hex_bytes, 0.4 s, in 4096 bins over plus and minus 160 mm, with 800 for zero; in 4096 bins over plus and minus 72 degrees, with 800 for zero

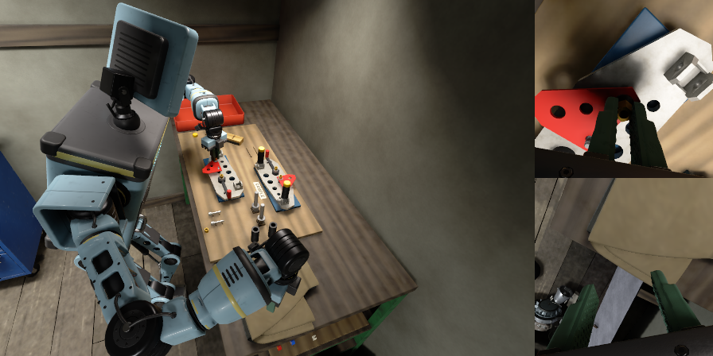R 83 699 325, 0 100 0, 45 0 89, 52. L -174 811 1024, 0 100 0, 65 0 76, 13. Base. Camera 903, 6 67 74, 100 -9 0

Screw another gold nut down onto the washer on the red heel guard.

80080080080080080085E8008008007FF801897C17800800800
